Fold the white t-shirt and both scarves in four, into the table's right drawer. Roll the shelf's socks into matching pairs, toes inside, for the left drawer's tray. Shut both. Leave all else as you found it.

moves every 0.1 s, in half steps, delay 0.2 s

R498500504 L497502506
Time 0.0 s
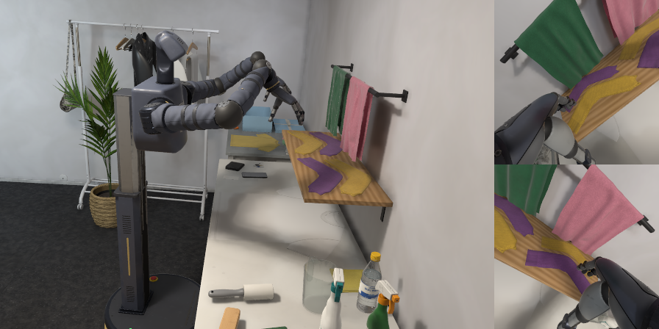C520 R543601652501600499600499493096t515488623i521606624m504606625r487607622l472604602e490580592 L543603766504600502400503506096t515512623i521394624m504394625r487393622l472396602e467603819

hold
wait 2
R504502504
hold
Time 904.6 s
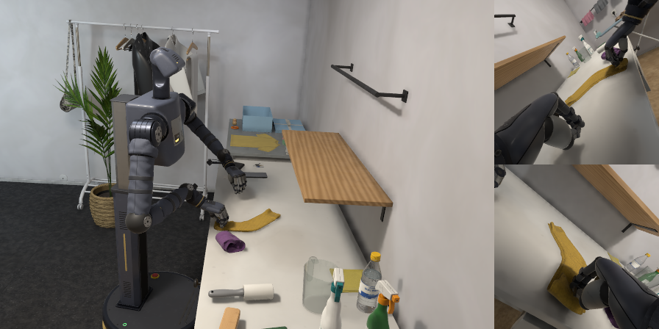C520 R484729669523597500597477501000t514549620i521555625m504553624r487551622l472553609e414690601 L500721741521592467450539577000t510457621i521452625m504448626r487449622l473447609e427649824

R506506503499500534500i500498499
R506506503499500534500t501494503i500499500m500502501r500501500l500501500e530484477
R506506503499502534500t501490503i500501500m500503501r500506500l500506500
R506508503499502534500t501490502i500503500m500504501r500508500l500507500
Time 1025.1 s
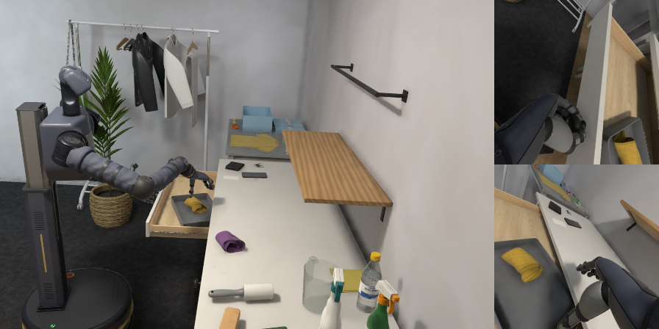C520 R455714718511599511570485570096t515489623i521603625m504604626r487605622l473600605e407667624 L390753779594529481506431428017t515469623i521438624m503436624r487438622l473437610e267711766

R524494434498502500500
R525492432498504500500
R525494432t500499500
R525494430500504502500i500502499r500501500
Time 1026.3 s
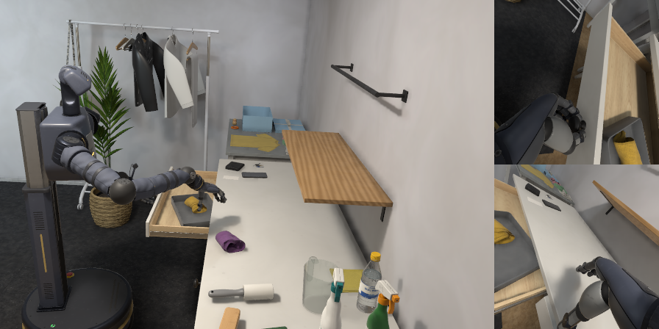C520 R471709671512599510575485564096t515489623i521601626m504606626r487607622l472604602e396657595 L390753779594529481506431428017t515469623i521438624m503436624r487438622l473437610e267711766

R519502448
R519500452
R516502457498502502500
R516504457498504504500i500501500
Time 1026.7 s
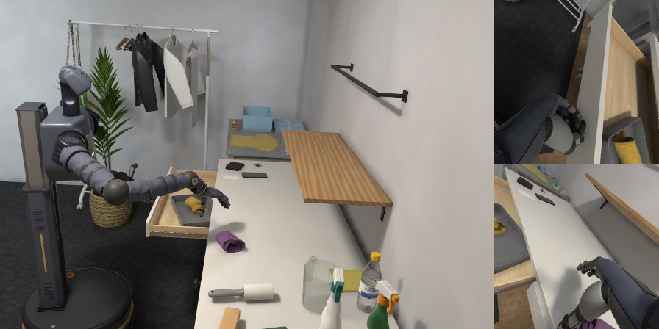C520 R476708659512599510576485563096t515488623i521605624m504606626r487607622l472604602e392656591 L390753779594529481506431428017t515469623i521438624m503436624r487438622l473437610e267711766

R516504459498504504500
R516504459496504504500
R516506461
R516506463498502504500
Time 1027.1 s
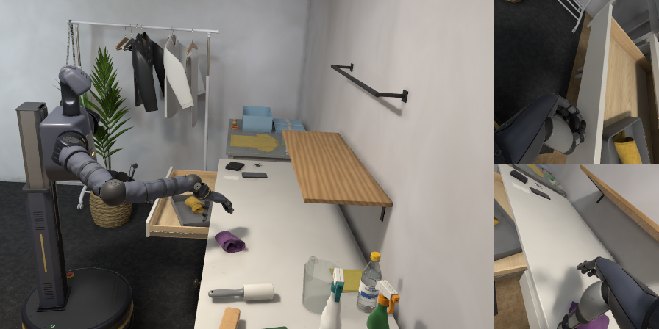C520 R480709648510599508578488561096t515488623i521606624m504606626r487607622l472604602e391656589 L390753779594529481506431428017t515469623i521438624m503436624r487438622l473437610e267711766

R514506463498504504500
R515506465496504504500e493502493
R515508467e496500496
R513508469498502502500
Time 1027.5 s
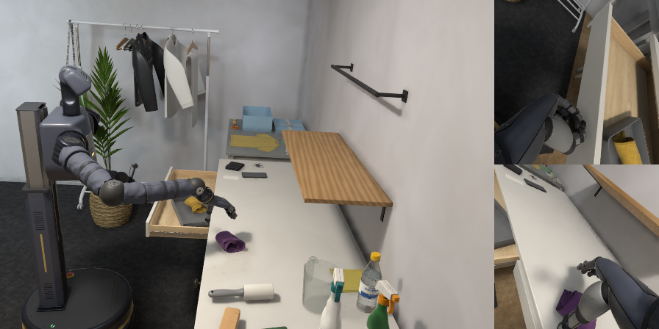C520 R484710639507600506580491559096t515488623i521606624m504606626r487607622l472604602e391656589 L390753779594529481506431428017t515469623i521438624m503436624r487438622l473437610e267711766

R513508469498504504500
R513510471496504504500
R513510473496502504500
R510510477498502504500
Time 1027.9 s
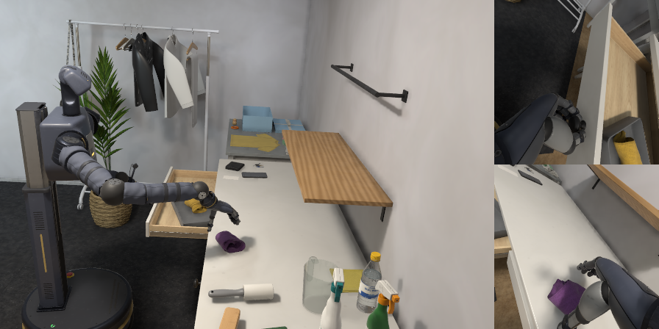C520 R487712631505600504581493558096t515488623i521606624m504606626r487607622l472604602e392655590 L390753779594529481506431428017t515469623i521438624m503436624r487438622l473437610e267711766

R505506488
hold
hold
hold
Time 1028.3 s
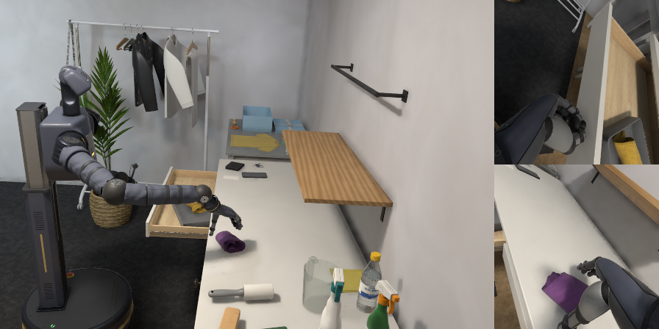C520 R489713627504600503582495557096t515488623i521606624m504606626r487607622l472604602e393656591 L390753779594529481506431428017t515469623i521438624m503436624r487438622l473437610e267711766

hold
hold
R496498504
hold
R495498506
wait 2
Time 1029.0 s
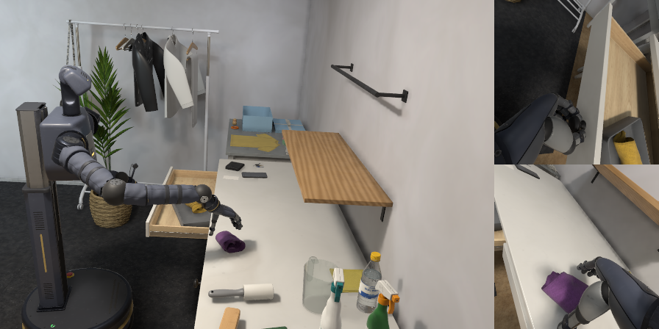C520 R489713627504600503582495557096t515488623i521606624m504606626r487607622l472604602e392656591 L390753779594529481506431428017t515469623i521438624m503436624r487438622l473437610e267711766

R505510513500500498500 Lt502468486
R514520517
R518526520502500498500
R514526517502500496500
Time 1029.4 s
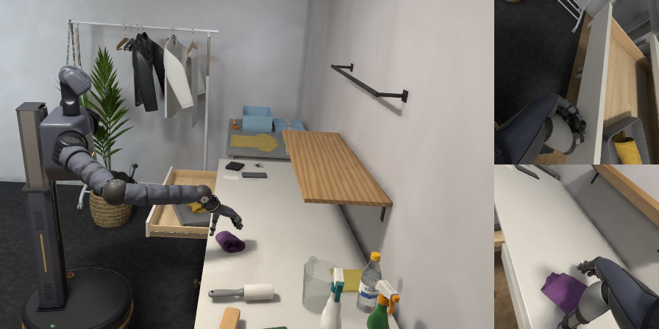C520 R490714628505600504582494557096t515488623i521606624m504606626r487607622l472604602e394657592 L390753779594529481506431428017t515469623i521438624m503436624r487438622l473437610e267711766

R509524513502500496500
R503524510502500496500
R499524508
R495526506
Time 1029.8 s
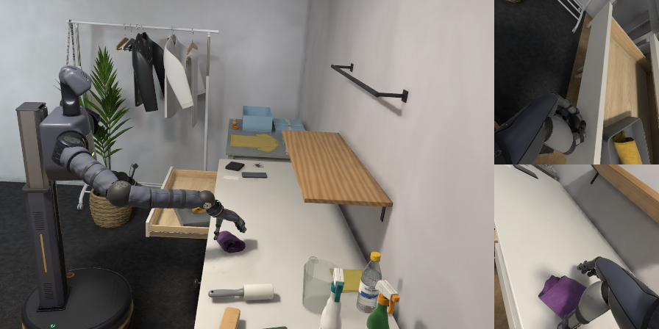C520 R494720630508600506582490557096t515488623i521606624m504606626r487607622l472604602e395660596 L390753779594529481506431428017t515469623i521438624m503436624r487438622l473437610e267711766

R495526506
R495526506
R495522506
R495518506
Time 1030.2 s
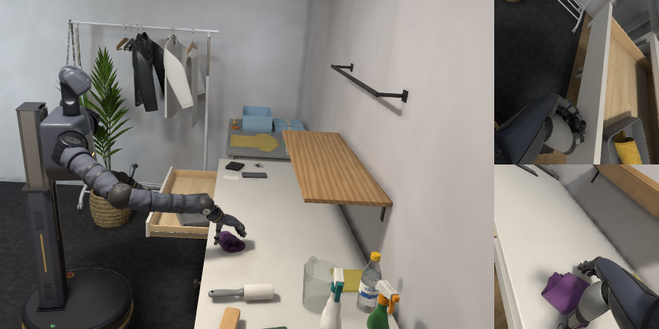C520 R494725630508599506582490557096t515488623i521606624m504606626r487607622l472604602e395663597 L390753779594529481507431428017t515469623i521438624m503436624r487438622l473437610e267711766

R495508506
hold
hold
Rt500501501i500498501m500499500r500499500l500499500
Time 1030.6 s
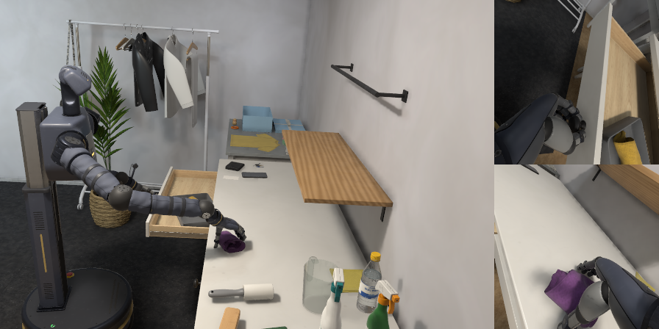C520 R494728630508599506582490557096t515488623i521606624m504606626r487607622l472604602e395665598 L390753779594529481506431428017t515469623i521438624m503436624r487438622l473437610e267711766

R495500506
Rt500504501i500496501m500496499r500496500l500498501
Rt500506502m500498500
Rt500511503i500495501m500496500r500495500l500497502
R495500506t500502501i500499500m500499500
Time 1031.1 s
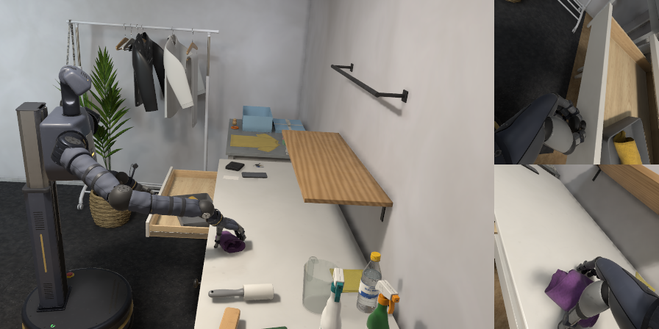C520 R494728630508599506582490557096t515491624i521602625m504603625r487603622l472602603e395665598 L390753779594529481506431428017t515469623i521438624m503436624r487438622l473437610e267711766

Rt500504501i500497501m500498500r500495500l501496502
Rt500497499i500499500m500498500r500499500l500501499
Rt500502500i500497500m500499500r500496500l500497502
Rt500509501i500495501m500497500l500498501
Rt500500499i500499499r500499500l500498501
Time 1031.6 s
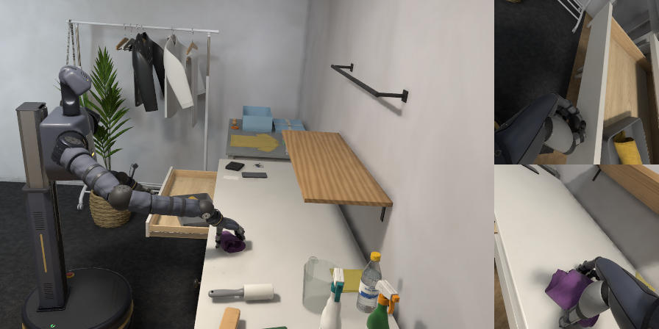C520 R494728630508599506582490557088t515496625i521598626m504600625r487599622l472599605e395665598 L390753779594529481506431428017t515469623i521438624m503436624r487438622l473437610e267711766

Rt500499500i500501500m500499500r500498500l501498501
Rt500503500i500498500m500498500r500497500l500498501
Rt500500499i500499500m500499500l500497501
Rt500507500i500496500m500497500r500498500
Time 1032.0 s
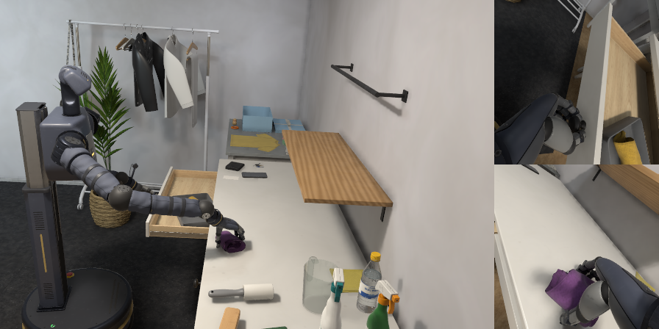C520 R494728630508599506582490557085t515498625i521597626m504598625r487596622l472597606e395665598 L390753779594529481506431428017t515469623i521438624m503436624r487438622l473437610e267711766

Rt500512500i500494500m500496500r500498500l500499501
Rt500515501i500492501m500494500r500497500l500498501
Rt501513500i500492500m500494500r500496500l500497502
Rt501509499i500493500m500494500r500495500l500495502
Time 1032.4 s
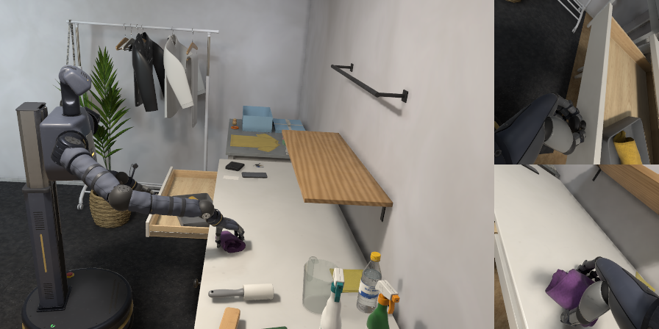C520 R494728630508599506582490557070t515508625i521591626m504595625r487593622l472594607e395665598 L390753779594529481506431428017t515469623i521438624m503436624r487438622l473437610e267711766

Rt500504499m500495500r500495500l501495501
Ri500497500m500496500r500494500l500497500
Rt500497500i500500499r500497500
Rt500491500i500504499m500501500r500502500l499505499
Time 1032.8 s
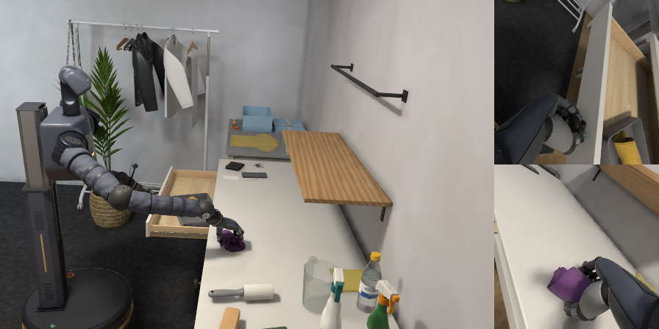C520 R494728630508599506582490557052t516518625i521583626m504588625r487587622l473587610e395665598 L390753779594529481506431428017t515469623i521438624m503436624r487438622l473437610e267711766

Rt500488500i500506500m500503500r500505500
Rt499490500i500505500
Rl500504499
Rt500500499i500499500m500498500r500498500l500501500 Lt501468486
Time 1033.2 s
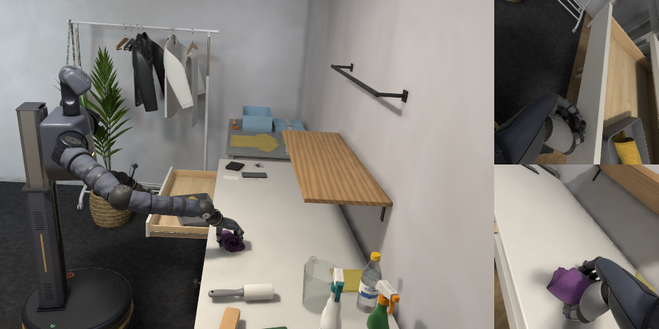C520 R494728630508599506582490557064t515509625i521587626m504588625r487588622l472588609e395665598 L390753779594529481506431428017t515469623i521438624m503436624r487438622l473437610e267711766

Rt500505500i500498500r500495500l500497500
Rt501513499i500495500m500496499
Rt501518499i500491500m500494500r500495500l500495500
Rt501516498i500491499m500494499r500495500l500498499
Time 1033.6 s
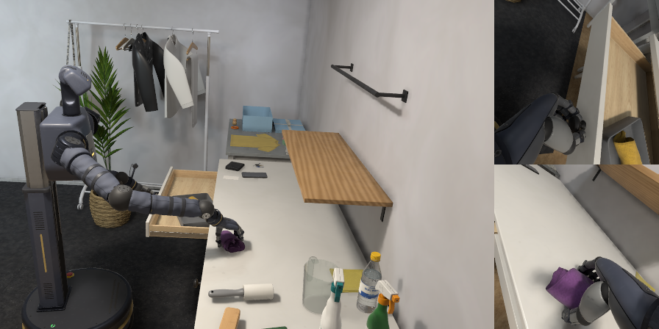C520 R494728630508599506582490557064t515508625i521587626m504587625r487586622l473587610e395665598 L390753779594529481507431428017t515469623i521438624m503436624r487438622l473437610e267711766

Rt500511498i500491499m500493499r500493500l499496498
Rt500505499m500494499r500493500l500493499
Rt499499500i500498500m500497500r500496500l500495499
Rt499491501i500503500m499501501r500502500l499504499
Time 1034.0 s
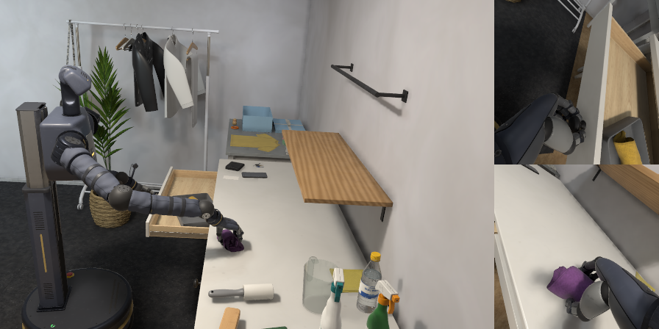C520 R494728630508599506582490557038t516525623i521577625m505580624r487579622l473579611e395665598 L390753779594529481507431428017t515469623i521438624m503436624r487438622l473437610e267711766

Rt499487501i500506500m499504501r500505500l499508499
Rt499488501i500505501l499508499
Rt500493501
hold
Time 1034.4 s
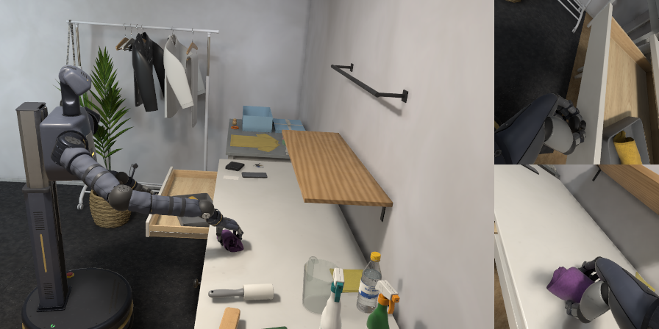C520 R494728630508599506582490557049t515516624i521580625m504580625r487580622l472582610e395665598 L390753779594529481507431428017t515469623i521438624m503436624r487438622l473437610e267711766

R495500506
Rt500502500r500497500l500497500
Rt500509499i500497499m500498500r500495500l500494500
Rt501515498i500493499m500497500
Rt501519497i500491499m501495499r500496500
Rt501515497i500491499m500494499r500496500l500496500
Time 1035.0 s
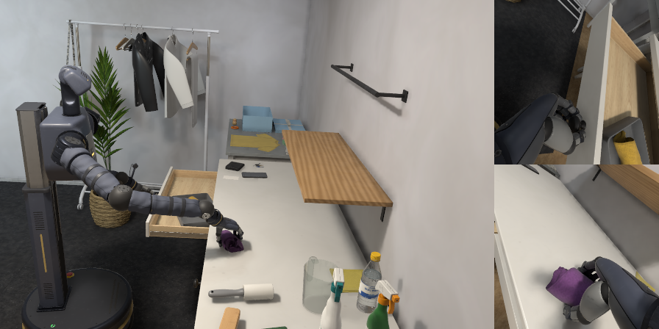C520 R494728630508599506582490557050t515516624i521580625m504581625r487578622l472580609e395665598 L390753779594529481507431428017t515469623i521438624m503436624r487438622l473437610e267711766

Rt500509499i500493500m500494500r500494500l500495500
Rt500503500m500495500r500494500l501494500
R495502506t500499501r500495500l501495500
Rt500498501m500497500r500496500l500496500
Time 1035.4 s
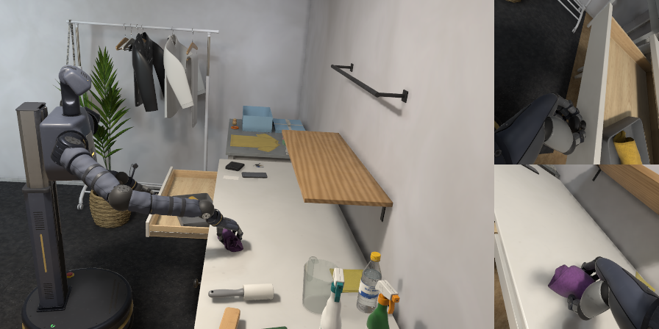C520 R494728630508599506582490557027t516531622i521571625m504574625r487573622l472575609e395665598 L390753779594529481507431428017t515469623i521438624m503436624r487438622l473437610e267711766

Rt500497501i500499500m500499500r500498500l500499500
Rt499494502m500498501r500501500l500501500
Rt500501500i500498500m500500501r500498500l500498500
Rt500509498i500495499m500498500r500497500
Rt501511497i500494499m500498499r500496500l500496500
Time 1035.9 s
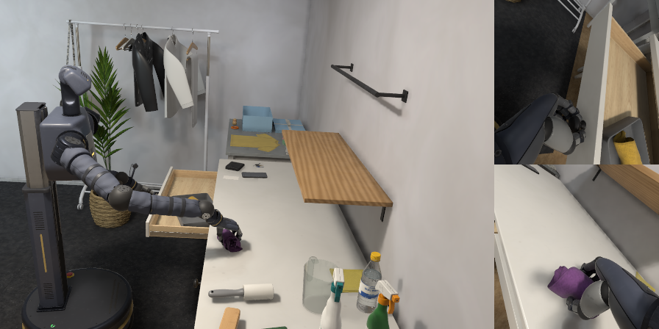C520 R494729631508599506582490557030t515525624i521569625m504572625r487570622l472571609e395665598 L390753779594529481507431428017t515469623i521438624m503436624r487438622l473437610e267711766

Rt501509498m500497499
Rt501511497i500494499m500496499r500498500
Ri500494499l500499500
Rt501508498r500498500l500498500
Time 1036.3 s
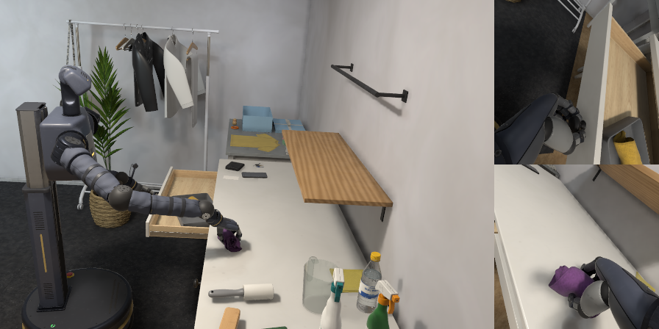C520 R493729631508599506582490557018t516534622i521565625m504569625r487566622l472567609e395665598 L390753779594529481507431428017t515469623i521438624m503436624r487438622l473437610e267711766

Rt500503500i500497500r500498500
Rt500500501i500498500m500499500r500497500l500498500
Rt500499501
Rt500499501i500498500r500497500l500498500
Rt500499500i500499500
hold
Rl500499500
R498502504
Rt500500501
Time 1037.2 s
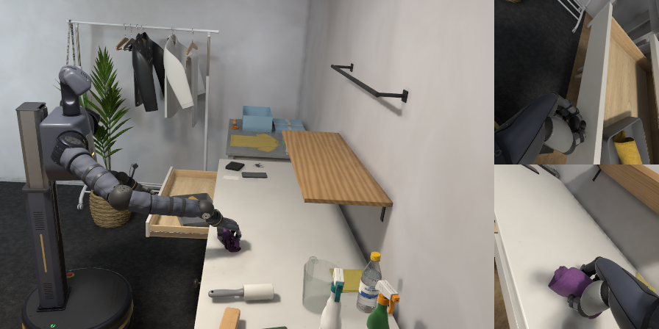C520 R493729631508599506582490557020t515531624i521565625m504568625r487562622l472564609e395665598 L390753779594529481507431428017t515469623i521438624m503436624r487438622l473437610e267711766

Rm500500501
hold
Rm500499500r500499500
Rt500502499r500498500l500499500
hold
Rm500499500
hold
R496498504t500501500r500501499l500501500
R495494506t500498500i500501500r500504500l500504500
R495490506t500497500i500502500r500506500l500506500
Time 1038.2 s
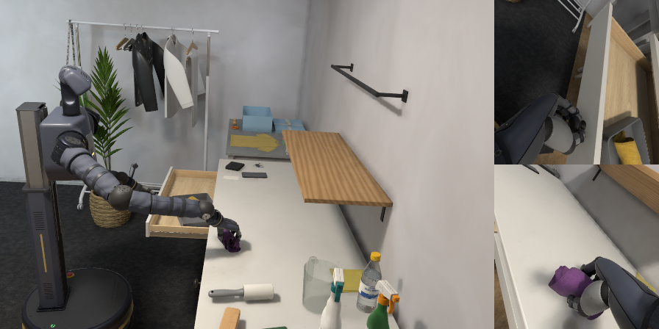C520 R494729630508599506582490557020t515530624i521565625m504567625r487561622l472562609e395665598 L390753779594529481507431428017t515469623i521438624m503436624r487438622l473437610e267711766

R495488506i500501500
R495486506
R497486506m500499500
R497484506 Lt501467485i499513496m502515491
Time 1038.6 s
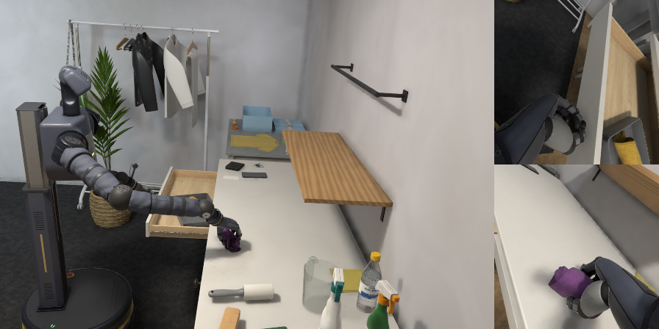C520 R494727630508599506582490557024t515527624i521566625m504567625r487566622l472568609e395664597 L390753779594529481507431428017t515469623i521438624m503436624r487438622l473437610e267711766

R497484506
R495482506500500498500
R495480506t500501500 Lm500514492
R497478508500500498500e495498493
